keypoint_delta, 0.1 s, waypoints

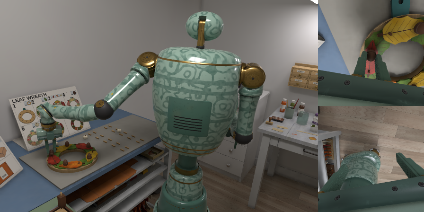R 467 741 1420, 0 100 0, 97 0 -25, 110. L -504 657 1107, 0 100 0, 88 0 48, 19. Base. Camera 1530, 2 33 94, 100 -6 0

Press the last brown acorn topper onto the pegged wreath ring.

R500500500 L499508499493499497510499507 B500500499
